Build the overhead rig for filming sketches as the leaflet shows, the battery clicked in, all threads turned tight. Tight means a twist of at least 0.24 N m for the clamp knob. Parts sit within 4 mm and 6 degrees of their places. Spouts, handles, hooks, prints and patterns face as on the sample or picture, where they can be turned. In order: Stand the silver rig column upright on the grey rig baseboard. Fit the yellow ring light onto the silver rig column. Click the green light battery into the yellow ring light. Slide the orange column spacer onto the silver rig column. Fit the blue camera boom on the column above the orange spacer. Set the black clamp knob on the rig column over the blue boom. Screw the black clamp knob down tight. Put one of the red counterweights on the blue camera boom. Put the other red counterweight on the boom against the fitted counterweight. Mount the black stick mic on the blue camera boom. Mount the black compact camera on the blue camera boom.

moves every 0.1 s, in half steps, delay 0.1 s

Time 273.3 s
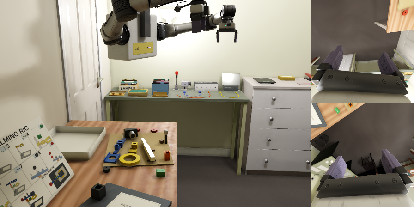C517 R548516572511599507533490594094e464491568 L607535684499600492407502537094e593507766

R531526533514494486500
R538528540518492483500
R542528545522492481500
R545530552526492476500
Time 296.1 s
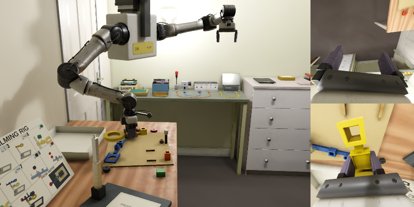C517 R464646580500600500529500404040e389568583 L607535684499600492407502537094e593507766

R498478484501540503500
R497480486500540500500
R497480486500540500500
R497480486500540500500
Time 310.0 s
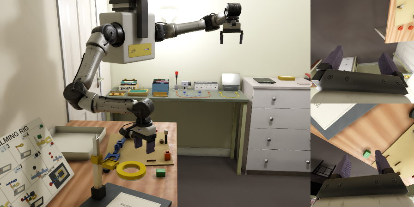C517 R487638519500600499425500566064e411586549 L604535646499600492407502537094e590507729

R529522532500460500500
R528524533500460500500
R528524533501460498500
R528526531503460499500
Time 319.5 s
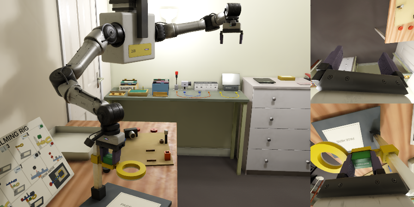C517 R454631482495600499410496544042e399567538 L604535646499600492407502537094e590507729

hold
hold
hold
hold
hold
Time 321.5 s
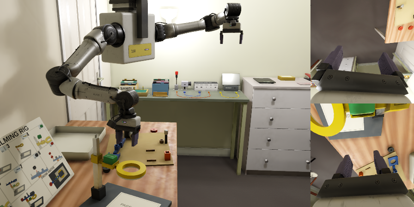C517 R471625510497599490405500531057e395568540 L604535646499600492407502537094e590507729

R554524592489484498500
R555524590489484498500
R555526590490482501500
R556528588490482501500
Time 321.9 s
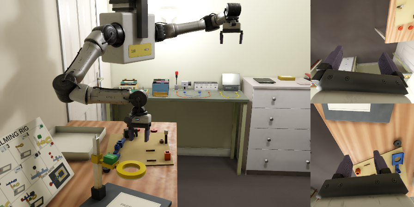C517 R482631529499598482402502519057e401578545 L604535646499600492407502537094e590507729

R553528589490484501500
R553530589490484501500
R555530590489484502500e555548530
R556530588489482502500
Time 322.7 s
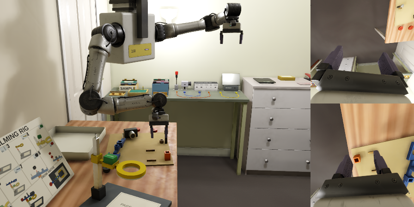C517 R504644566503594467400501495057e424598560 L604535646499600492407502537094e590507729

R547536570494490501500e555528540
R536534553e544520532
R523528534
R512520518500498500500
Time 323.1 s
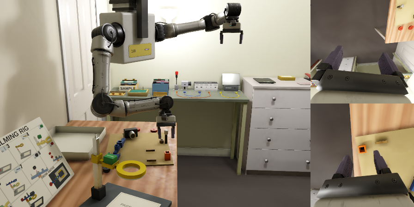C517 R512651578504593464400500491057e433603568 L604535646500600492407502537094e590507729

R506510506
R502502501500500500500
hold
hold
R497520493500500500494
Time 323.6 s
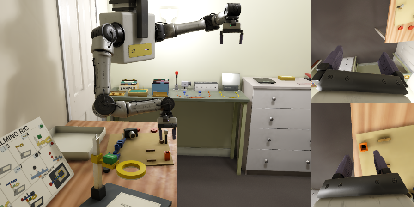C517 R512652579504593464400500490057e433604569 L604535646499600492407502537094e590507729

R496540485
R496554481
R499552480
R501550481
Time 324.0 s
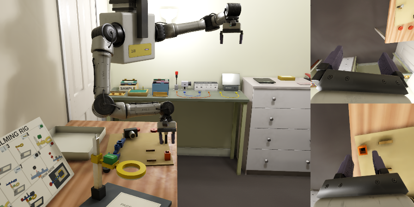C517 R512660576504593464400500490051e433604570 L604535646499600492407502537094e590507729

R501544484
R502536487e507500500
R501526491
R500512493
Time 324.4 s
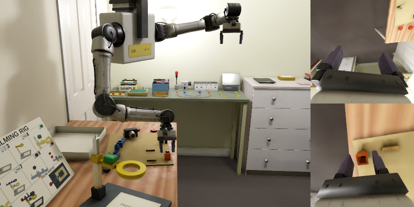C517 R512669573504593464400500490051e434604570 L604535646499600492407502537094e590507729

hold
R500500500
hold
R500500500500500500473
hold
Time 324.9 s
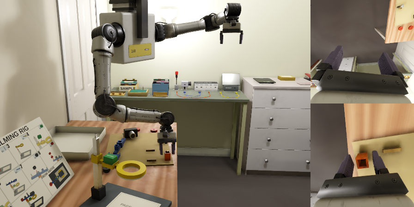C517 R512670572504593464400500490051e434604570 L604535646499600492407502537094e590507729

hold
hold
hold
hold
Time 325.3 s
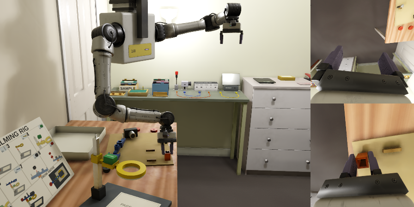C517 R512669572504593464400500490029e434604570 L604535646499600492407502537094e590507729

R500500500499500502492
hold
R500496500
R500476500
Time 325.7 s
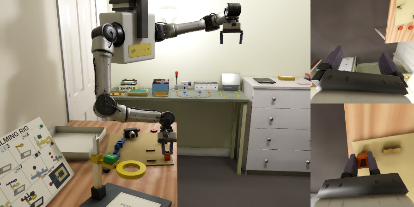C517 R512669572503593464400500490028e434604570 L604535646499600492407502537094e590507729

R498452496
R490426486501496498500
R477412473500490500500e466470450
R465408459500484500500e455458438
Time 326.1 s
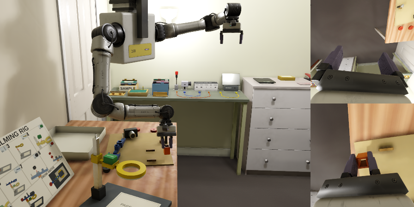C517 R510656569505593464401500487028e430601564 L604535646499600492407502537094e590507729

R457412449500478500500e447450433
R450418442502474501500e438442431
R448424438501472503500e434432434
R445428434500472500500e430424439
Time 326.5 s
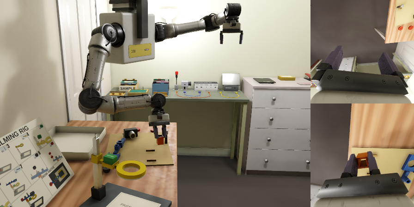C517 R500638558511593466405500470028e417589550 L604535646499600492407502537094e590507729

R444432433500472500500e425416443
R440434431500472500500e425408447
R442436429500472500500e425398454
R440440428500472500500e428388461
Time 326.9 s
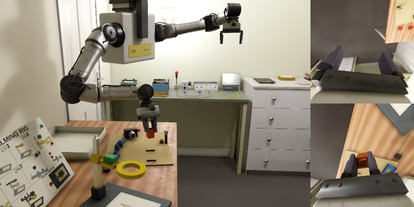C517 R489624544517593468413500451028e402570539 L604535646499600492407502537094e590507729

R437442429502474501500
R438444427502474501500
R438446427500472500500
R437448426500472500500
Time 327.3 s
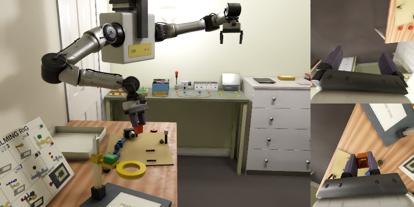C517 R476613529523593473424500435028e388545534 L604535646499600492407502537094e590507729

R435450425500472500500
R433452424500472500500
R433454424499472502500
R432458423499474502500
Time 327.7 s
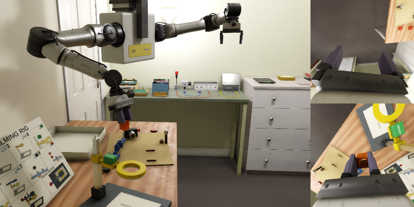C517 R462602513528594478439499421028e379520536 L604535646499600492407502537094e590507729

R432462423500474500500
R432468423500476500500
R437472426500480500500
R446484440499488502500
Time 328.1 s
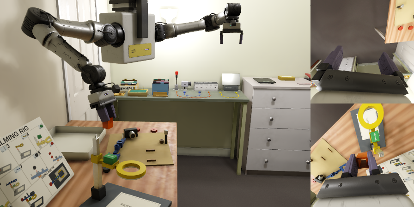C517 R449595497531593483452499412028e377505539 L604535646499600492407502537094e590507729

R460494456499494502500
R474500470500496500500
R482504481
hold
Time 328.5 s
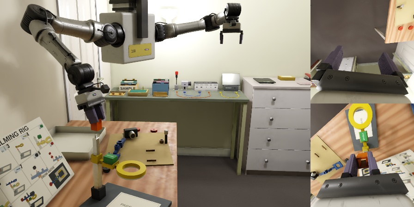C517 R442595490531593483455499411028e376504540 L604535646499600492407502537094e590507729

R497502498
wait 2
R505508496
R509514494502500501500
R508520496
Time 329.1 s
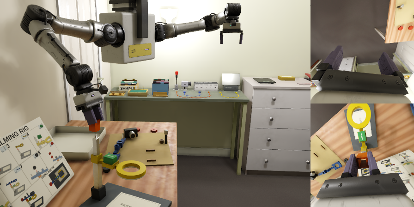C517 R442596489531594483455499411028e377506539 L604535646499600492407502537094e590507729

R505520496
R501524498
R500528500
R497540501
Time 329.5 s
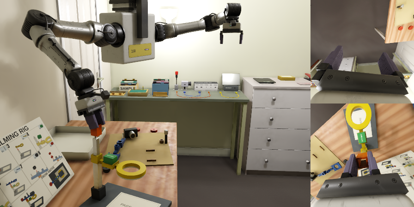C517 R443600488531594484455499411028e377510538 L604535646499600492407502537094e590507729

R497548501
R502556501
R504556501
R501552498
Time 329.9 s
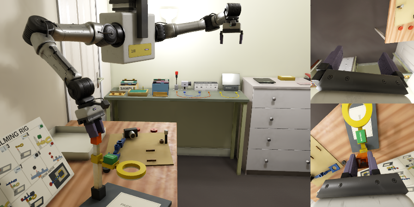C517 R443610488530594484455499410028e379518536 L604535646499600492407502537094e590507729

R503548499
R503538499
R503524499
R504512498
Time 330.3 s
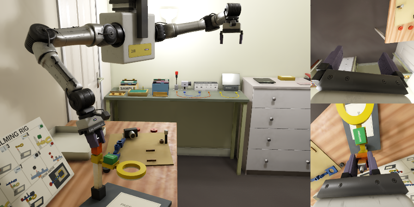C517 R442619489530594484456499410028e380524535 L604535646499600492407502537094e590507729

hold
hold
R504500498498500499525
hold
hold
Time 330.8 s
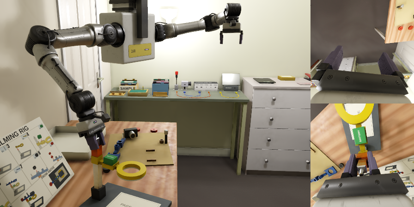C517 R442620488530594484456499410028e380524535 L604535646499600492407502537094e590507729

hold
hold
hold
hold
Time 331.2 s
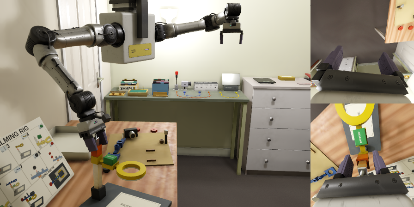C517 R443620488531594484456499410053e380525535 L604535646499600492407502537094e590507729

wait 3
R497496501
R493480503
R488462507
R489442509502500501500
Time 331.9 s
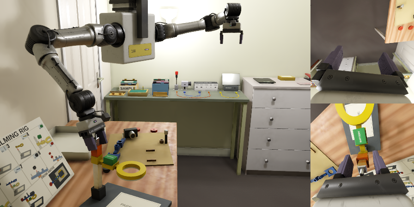C517 R442618489531594484456499410053e379520536 L604535646499600492407502537094e590507729

R490432518503504499500
R494432542507512500500
R496446570511522502500
R501476588514530505500
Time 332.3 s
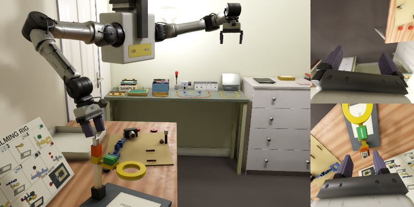C517 R440604495529594485450502413053e377504539 L604535646499600492407502537094e590507729

R503508596515534503500e497476508
R505532597515536503500
R506542595514536505500
R505548590514536505500
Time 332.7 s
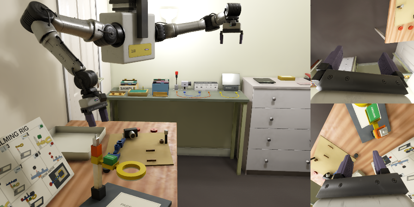C517 R440606514523596488431508428053e377503539 L604535646499600492407502537094e590507729

R503552589514536505500
R504556587513538506500
R506558584513538506500
R506560581511538505500
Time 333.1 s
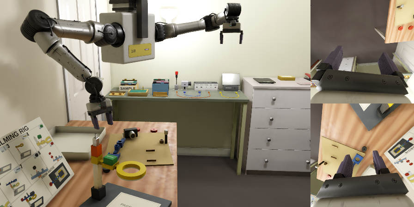C517 R441617532517598491414510449053e377515537 L604535646499600492407502537094e590507729

R504562580510538507500
R503564582510536507500
R502564579509536508500
R504566577509538508500
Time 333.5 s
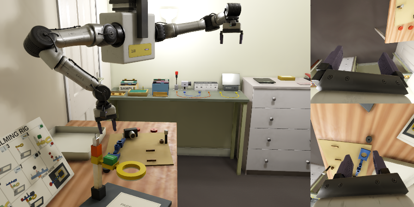C517 R442630549511599495404509474053e379531536 L604535646499600492407502537094e590507729

R504568577509538508500
R504570577507538507500
R503570574506536509500
R505568568504528508500
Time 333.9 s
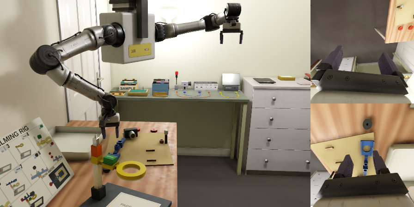C517 R442644565504600498400504501053e383551539 L604535646499600492407502537094e590507729

R504564558502520504500
R502550540502510501500
R500536522502504501500
R502518508
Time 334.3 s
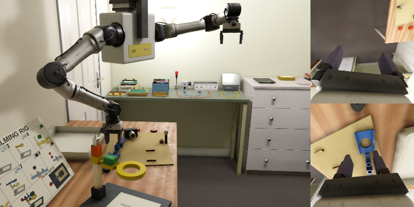C517 R443656576500600500401501513053e385563544 L604535647499600492407502537094e590507729

hold
hold
hold
hold
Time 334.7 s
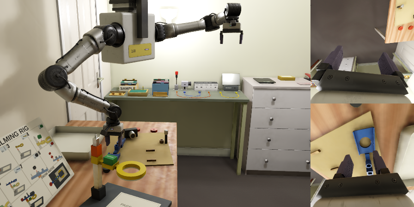C517 R443658576500600500401500514053e385564544 L604535646499600492407502537094e590507729

B500502500
B496508500
B487519500
L501500503 B479533500
B473544500
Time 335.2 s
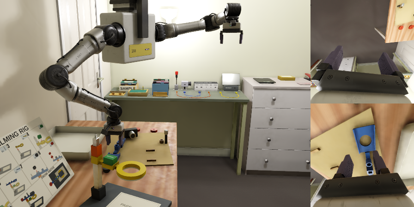C517 R443658581500600500401500514053e385564552 L604535652499600492407502537094e591507737

B469549500
B469549500
B473544500
L501500498 B479534500
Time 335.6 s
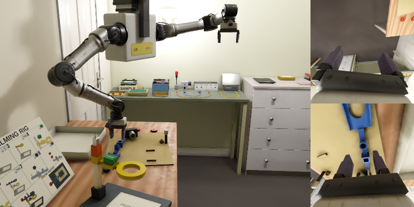C517 R445658606500600500401500514053e387564576 L606535676499600492407502537094e593507760

B487520500
hold
hold
hold
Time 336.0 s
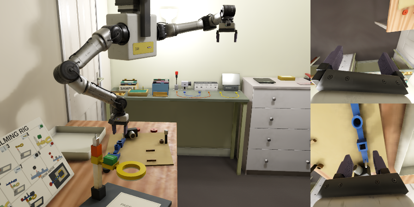C517 R446658614500600500401500514053e388564582 L607535684499600492407502537094e593507766

hold
hold
hold
R497522501
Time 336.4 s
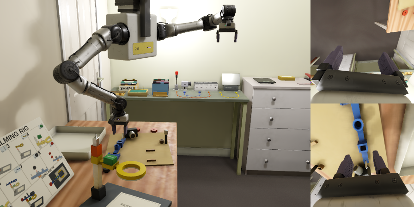C517 R446658614500600500401500514053e388564581 L607535684499600492407502537094e593507766

R497544501
R496556502
R499556502
R498554499
